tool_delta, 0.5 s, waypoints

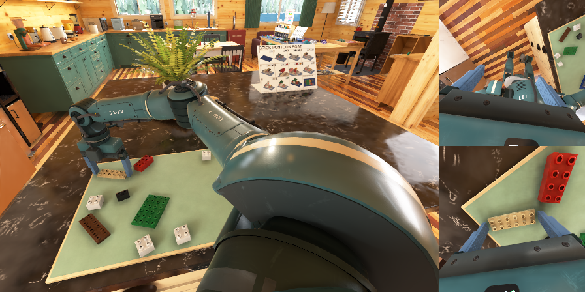R -348 431 473, 0 100 0, 99 0 -11, 105. L -326 -30 -110, 0 100 0, 44 0 90, 110. Base. Head -64 35. Camera 457, 0 57 82, 100 0 0

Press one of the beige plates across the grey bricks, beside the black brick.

R500500505501500500480 L500500500 B500500500
